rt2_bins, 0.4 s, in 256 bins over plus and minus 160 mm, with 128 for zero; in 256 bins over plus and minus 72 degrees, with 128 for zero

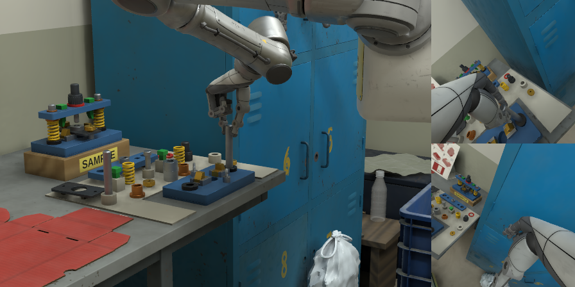R 288 -456 312, -11 12 -99, 94 -31 -14, 104, tips 9 -10 133, 25 112 135, 7 113 135, -11 113 131. L 409 -170 112, 4 -1 -100, -87 50 -4, 3, tips 16 -37 134, 18 -63 136, 7 -48 68, -11 -47 60. Camera 89 1317 466, 22 -94 -25, -97 -23 -1

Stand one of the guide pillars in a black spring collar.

0 128 128 128 128 128 128 0 128 128 128 128 128 128 128 128 128 128 128 128 128 128 118 128 128 128 255 128 128 128 128 128 128 128 128 128 128 128 128
